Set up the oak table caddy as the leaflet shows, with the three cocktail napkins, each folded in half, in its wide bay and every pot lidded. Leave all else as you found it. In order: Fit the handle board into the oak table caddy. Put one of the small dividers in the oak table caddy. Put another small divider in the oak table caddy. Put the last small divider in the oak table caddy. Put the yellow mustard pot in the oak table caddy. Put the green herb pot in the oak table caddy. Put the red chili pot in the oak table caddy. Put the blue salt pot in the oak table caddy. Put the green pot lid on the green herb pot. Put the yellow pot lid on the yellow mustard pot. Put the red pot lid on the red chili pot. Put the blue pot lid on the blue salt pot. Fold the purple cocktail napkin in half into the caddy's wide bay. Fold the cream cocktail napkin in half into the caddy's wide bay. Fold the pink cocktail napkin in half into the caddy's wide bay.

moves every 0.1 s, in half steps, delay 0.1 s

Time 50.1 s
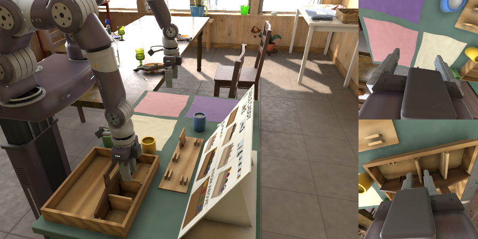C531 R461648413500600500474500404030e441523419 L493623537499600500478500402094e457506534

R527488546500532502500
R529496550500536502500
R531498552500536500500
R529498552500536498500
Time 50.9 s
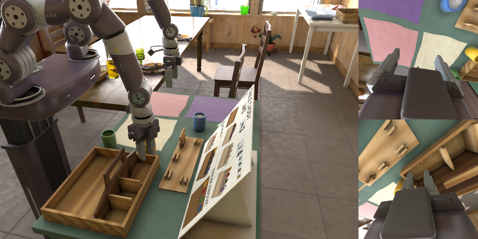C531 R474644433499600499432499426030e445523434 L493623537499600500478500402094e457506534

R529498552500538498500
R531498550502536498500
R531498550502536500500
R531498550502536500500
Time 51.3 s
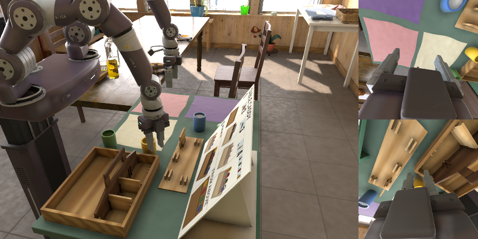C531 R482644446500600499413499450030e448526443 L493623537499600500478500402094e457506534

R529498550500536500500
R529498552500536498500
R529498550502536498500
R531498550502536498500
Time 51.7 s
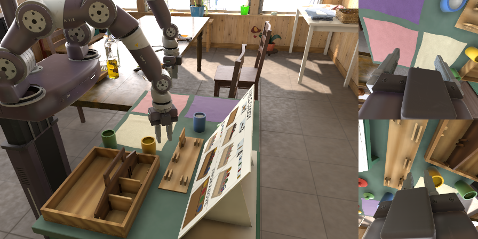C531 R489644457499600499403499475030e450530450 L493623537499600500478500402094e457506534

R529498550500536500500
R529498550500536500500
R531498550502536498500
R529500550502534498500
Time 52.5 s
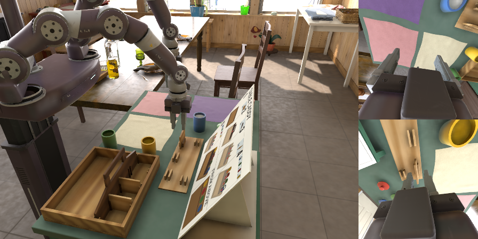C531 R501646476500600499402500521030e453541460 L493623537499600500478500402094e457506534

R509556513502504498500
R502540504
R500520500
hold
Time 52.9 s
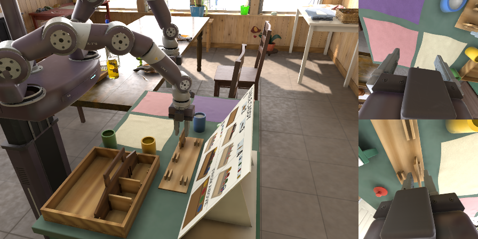C531 R503657480499600500403499526030e455552462 L493623537499600500478500402094e457506534

hold
hold
hold
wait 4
R498498498500500500470
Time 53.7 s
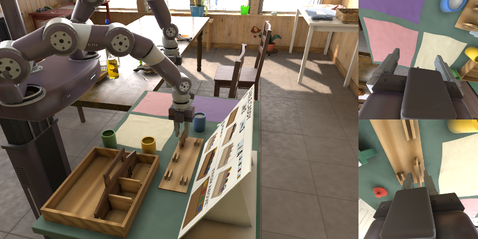C531 R503658480500600500403500525030e455553462 L493623537499600500478500402094e457506534

hold
hold
hold
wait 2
R498492498
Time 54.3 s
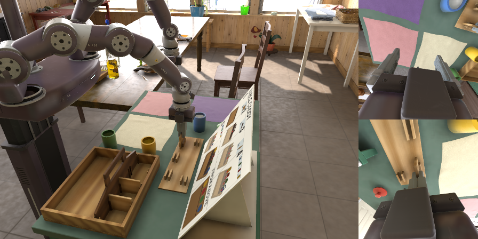C531 R504658480500600500403500525005e455553462 L493623537499600500478500402094e457506534

R498484498
R496462498
R496440498
R496422496500498500500
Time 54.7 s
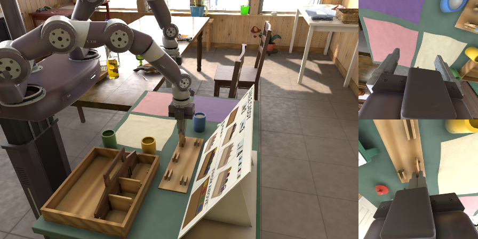C531 R504651480500600500403500525005e454547462 L493623537499600500478500402094e457506534

R494418494500496500500
R489434485500488502500
R484458475500480502500
R480480465500472500500
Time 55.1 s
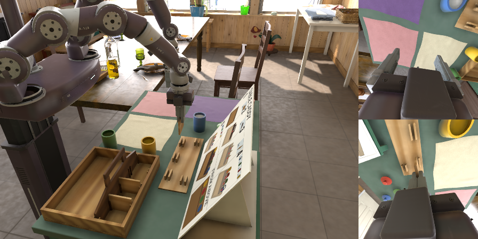C531 R502639478500600500402500519005e452537460 L493623537499600500478500402094e457506534

R475490459498466500500
R471498456498462502500
R473498456500464502500
R473500456500462500500
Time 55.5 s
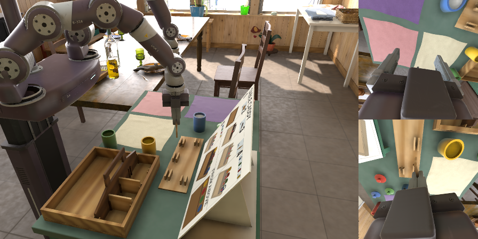C531 R498637470500600500400500494005e450531456 L493623537499600500478500402094e457506534

R473498456500462500500
R473498458500464500500
R473498458500464500500
R475498458498462500500
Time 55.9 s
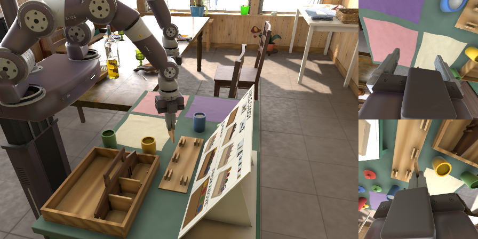C531 R493637461500600500405500468005e448526451 L493623537499600500478500402094e457506534

R473500456498462500500
R473498456500464500500
R473498458500464502500
R473498458498464502500
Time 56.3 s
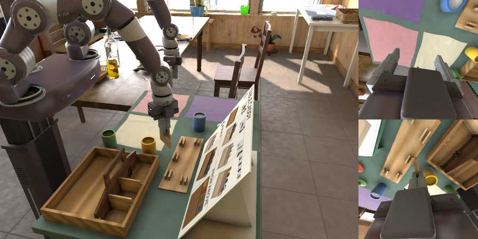C531 R488637452500600500418500443005e446523446 L493623537499600500478500402094e457506534

R475498456498464500500
R473500456500462500500
R473500458500462500500
R473500458500462500500
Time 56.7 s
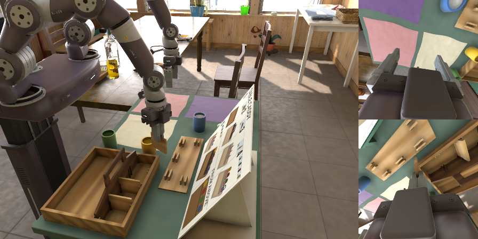C531 R483637443500600500436500423005e445521441 L493623537499600500478500402094e457506534

R473498458500464500500
R473498458500464500500
R473500460498464500500
R468506464498466502500
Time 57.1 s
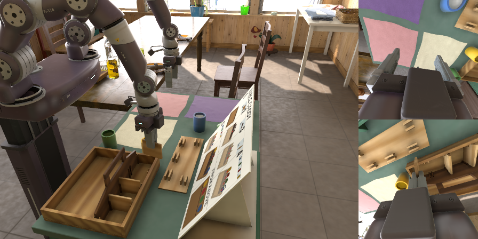C531 R477637433500600500462500408005e442518434 L493623537499600500478500402094e457506534

R464512470498472500500
R457522485500482500500
R456528499500492500500
R466522504
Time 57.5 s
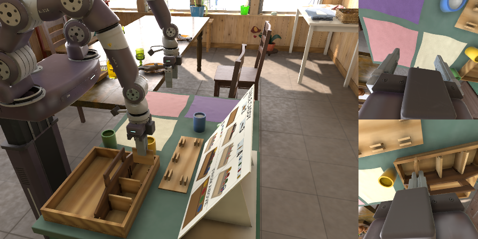C531 R470641429500600500476500403005e442518431 L493623537499600500478500402094e457506534

R480512503
hold
R496500500
hold
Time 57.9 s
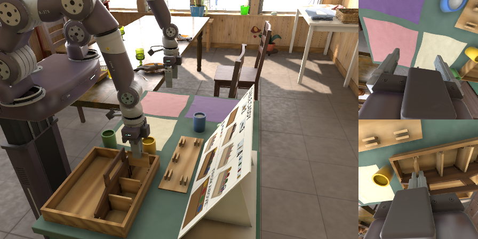C531 R466643430500600500476500403005e442520431 L493623537499600500478500402094e457506534

hold
R498498500500498500500
R496500500
R496504500
R494508502
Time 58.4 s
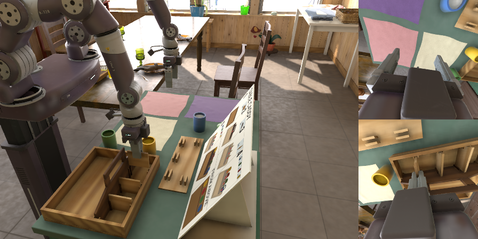C531 R466643430500600500477500403005e442520431 L493623537499600500478500402094e457506534

R494508502
R494508502
R496510500
R498510500
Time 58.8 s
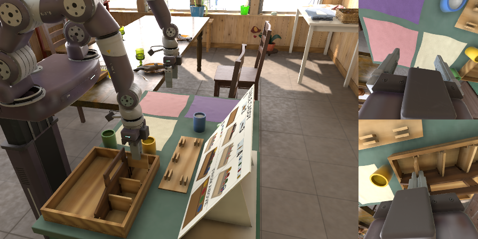C531 R465646431500600500476500403005e442521432 L493623537499600500478500402094e457506534

R498510500
R498510500
R498510500
R498510498
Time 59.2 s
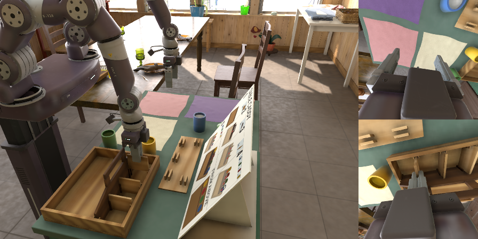C531 R465648431500600500477500403005e444524432 L493623537499600500478500402094e457506534

R498510498
R498510500
R498510500
R498510500
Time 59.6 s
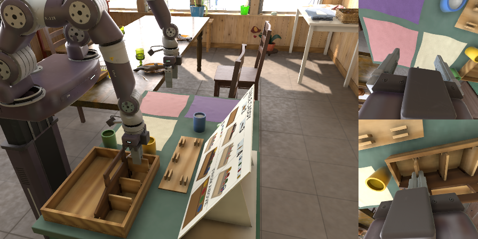C531 R465651431500600500476500403005e445526432 L493623537499600500478500402094e457506534

R498510498
R498510498
R498510500
R498510500
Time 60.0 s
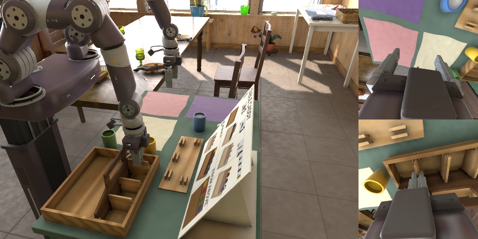C531 R465653430500600500477500403005e446528431 L493623537499600500478500402094e457506534

R498510500
R498510500
R498510500
R498510498
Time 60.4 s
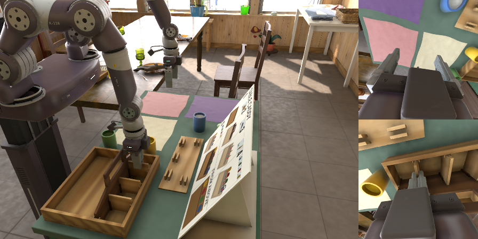C531 R465656431500600500476500403005e447530432 L493623537499600500478500402094e457506534

R498510498
R498508500
R498498500
hold
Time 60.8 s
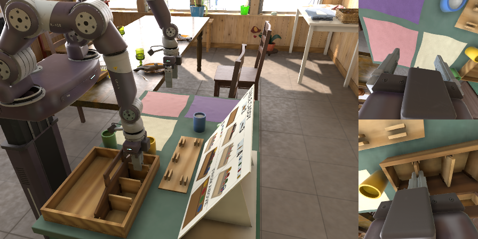C531 R465657431500600500477499403005e447532431 L493623537499600500478500402094e457506534

hold
hold
hold
hold
R498498500500500500525
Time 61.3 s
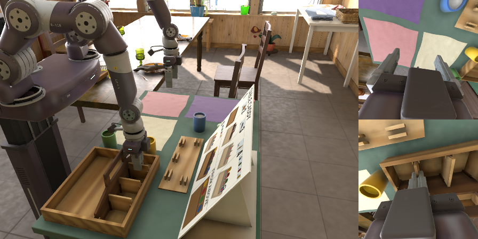C531 R465657431500600500476500403005e447532431 L493623537499600500478500402094e457506534

hold
hold
hold
hold
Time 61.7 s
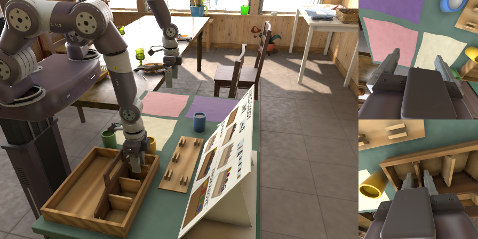C531 R465657431500600500477500403030e447532432 L493623537499600500478500402094e457506534

hold
R498494498
R498488498
R500468500
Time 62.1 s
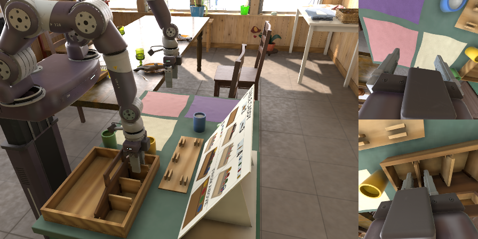C531 R465656430500600500476500403030e447531431 L493623537499600500478500402094e457506534

R500450502500502500505
R501442512
R502446524500500500511
R507464544
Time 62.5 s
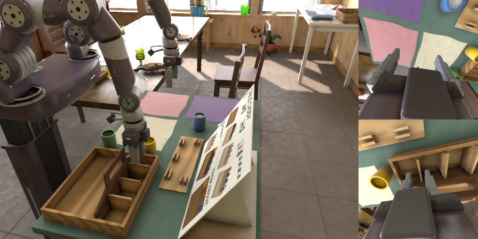C531 R466646432500600500476500403046e444524432 L493623537499600500478500402094e457506534

R510482561502500500514
R513494575
R511498579500500500512
R511498581
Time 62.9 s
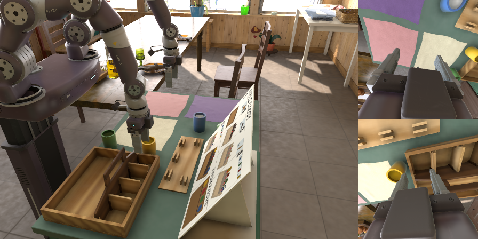C531 R468643445500600500476500403072e442520441 L493623537499600500478500402094e457506534

R511500575502500500507
R508514564
R505530548
R502544528
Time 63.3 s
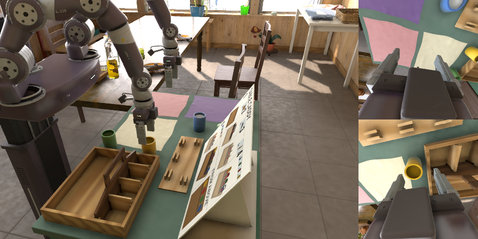C531 R471645460500600500476499403079e443523451 L493623537499600500478500402094e457506534

R501550510
R500536502
R498518500
hold
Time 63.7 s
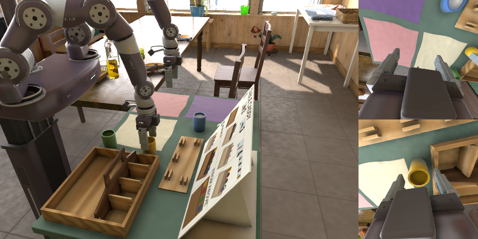C531 R471653463500600500476500403079e446531455 L493623537499600500478500402094e457506534

hold
R498500498
hold
R498498498500500500495
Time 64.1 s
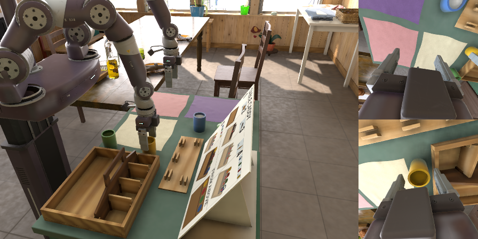C531 R471654463500600500476500403079e446531455 L493623537499600500478500402094e457506534

R498498498
R498498498500500498495
hold
R498498498500500500495
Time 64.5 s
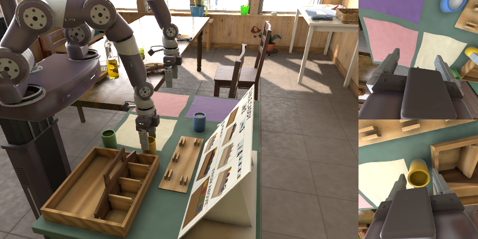C531 R471654463500600500476500403069e446531455 L493623537499600500478500402094e457506534

hold
R498498498500500500495
hold
R498498500500500500495
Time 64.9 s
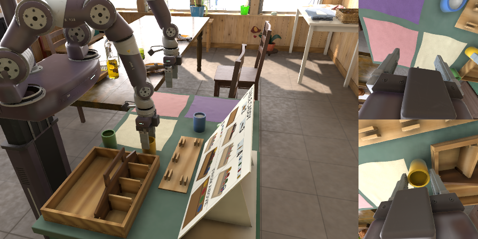C531 R471654463500600500476500403059e446531455 L493623537499600500478500402094e457506534

hold
R498500500500500500495
hold
R498500498500500500495
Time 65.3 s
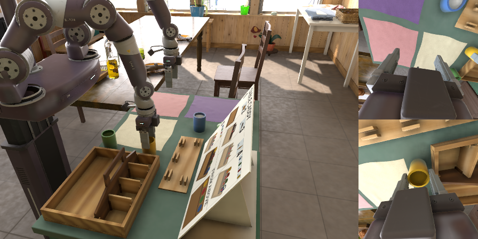C531 R471654463500600500476500403055e446531455 L493623537499600500478500402094e457506534

hold
hold
R498496500500500498504
R498492500
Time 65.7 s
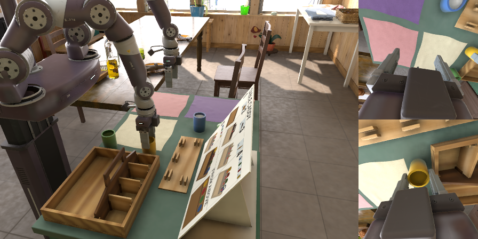C531 R471654463500600500476500403055e446531455 L493623537499600500478500402094e457506534

R498480498
R498468498
R498452498
R496442498
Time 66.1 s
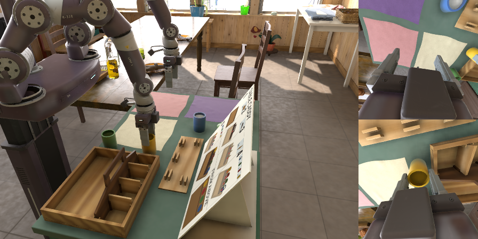C531 R471648463501600500476500403055e444526454 L493623537499600500478500402094e457506534

R496436496
R498438494
R497448486
R494460474
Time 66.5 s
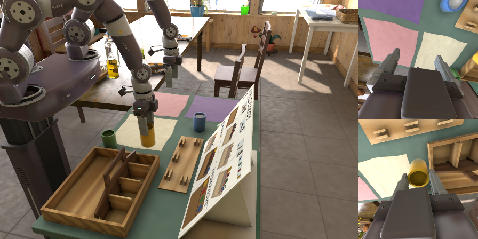C531 R471637462501600500476500403055e440518453 L493623537499600500478500402094e457506534

R491474458
R491486448
R488496441
R488498439
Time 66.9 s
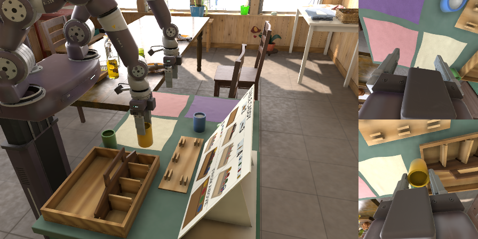C531 R470633453501600500476501403055e437513447 L493623537499600500478500402094e457506534

R488502441
R491506448
R492512462
R494514476
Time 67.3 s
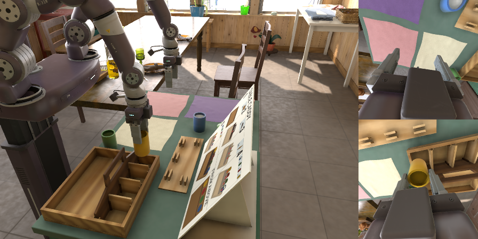C531 R468634442500600500476501403055e437513440 L493623537499600500478500402094e457506534

R497512488
R496506496
hold
R498498500
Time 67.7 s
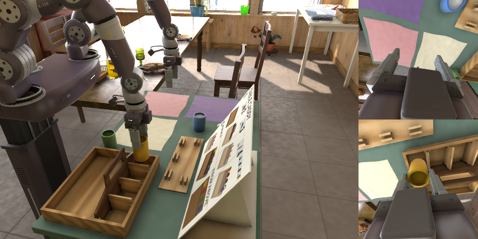C531 R468636440500600500476500403055e438515438 L493623537499600500478500402094e457506534

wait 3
R498500500
R498504500
R500508498
R500510498
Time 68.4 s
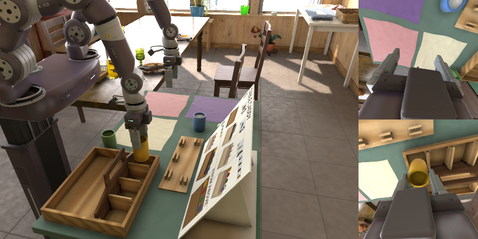C531 R468637440500600500476500403055e439515438 L493623537499600500478500402094e457506534

R500510498
R498508500
R498508500
R498508500
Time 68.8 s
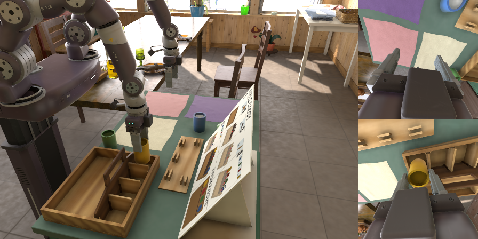C531 R468640440500600500476500403055e441518438 L493623537499600500478500402094e457506534

R498508498
R498510498
R498510500
R498508500
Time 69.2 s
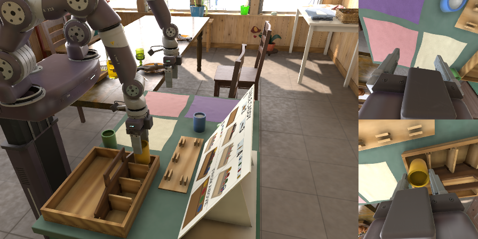C531 R468642440500600500476500403055e442519438 L493623537499600500478500402094e457506534

R498508500
R498510498
R496510498
R498508500
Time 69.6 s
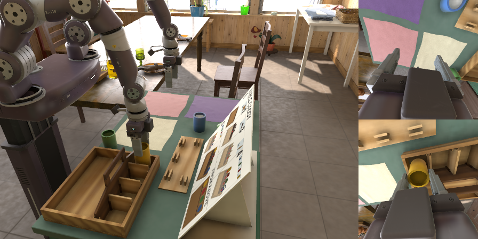C531 R468645440500600500476500403055e443522438 L493623537499600500478500402094e457506534

R498508500
R498508500
R498510498
R498510498
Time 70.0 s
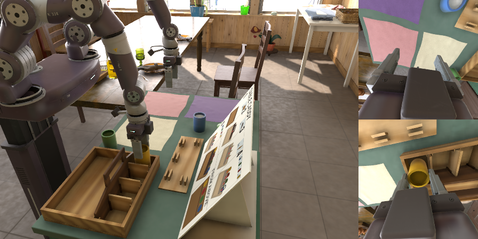C531 R468647440501600500476500403055e444524438 L493623537499600500478500402094e457506534

R498508500
R498508500
R498510500
R498510498
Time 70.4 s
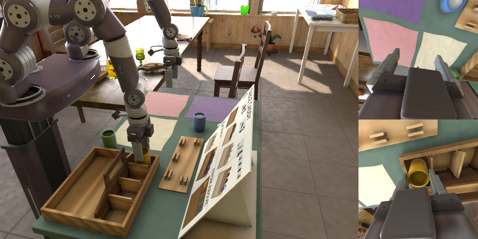C531 R468649440500600500476500403055e445526438 L493623537499600500478500402094e457506534

R498508498
R498508500
R498506500
R498498500
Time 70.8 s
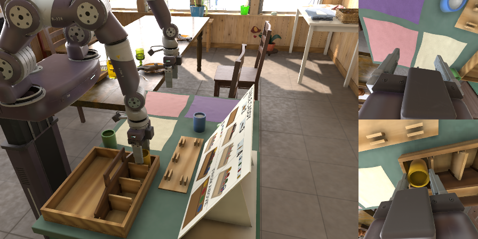C531 R468652440501600500476500403055e446528438 L493623537499600500478500402094e457506534

hold
hold
hold
hold
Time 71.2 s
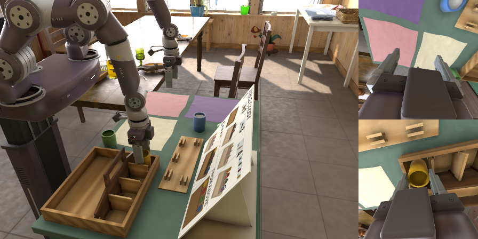C531 R468652440500600500476500403055e446528438 L493623537499600500478500402094e457506534

hold
R496498498500500500511
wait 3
R498494500
R498484500
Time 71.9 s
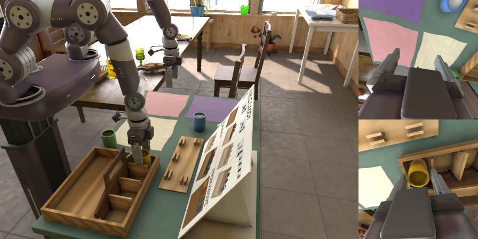C531 R468652440500600500476500403066e446528438 L493623537499600500478500402094e457506534

R498458500
R498432500
R496418502500502502500
R494416504500504502500
